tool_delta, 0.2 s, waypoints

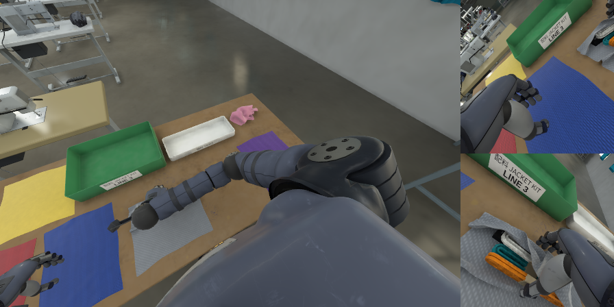R -301 668 189, 0 100 0, -40 0 92, 85, tips 15 -2 125, 21 98 126, 4 97 125, -13 96 121, -27 95 107. L -540 597 -35, -2 100 5, 34 5 -94, 36, tips 15 -21 124, 21 -72 125, 4 -72 125, -12 -73 121, -27 -75 109. Base. Head -40 56. Camera 700, 0 83 56, 100 0 0

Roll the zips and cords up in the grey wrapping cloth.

R500502500500500500495t500502500i500497500m500496500r500499500l499501500 L500500500500500500499t500500500i500500500m500499500r500500500l500500500
